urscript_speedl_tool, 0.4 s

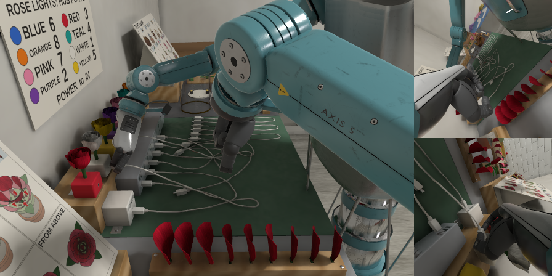R -233 411 616, -46 89 3, 7 7 -100, 2, tips 19 34 107, 18 57 109, 6 44 63. L 17 252 387, -25 97 0, -1 0 -100, 8, tips 17 -30 106, 18 -63 108, 6 -44 74. Base. Camera 512, -1 48 88, 100 3 0

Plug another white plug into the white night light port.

speedl(in_tool([-0.034, -0.004, 0.015, 0.00, 0.00, 0.00]), a=5) # right
rq_move(255) # right
set_thumb([0.000, 0.000, 0.000]) # right
set_index([0.000, 0.000, 0.000]) # right
set_middle([0.000, 0.000, 0.000]) # right
speedl(in_tool([0.000, 0.000, 0.000, 0.00, 0.00, 0.00]), a=5) # left
rq_move(232) # left
set_thumb([0.000, 0.000, 0.000]) # left
set_index([0.000, 0.000, 0.000]) # left
set_middle([0.000, 0.000, 0.000]) # left
set_base([0.000, 0.000, 0.000])
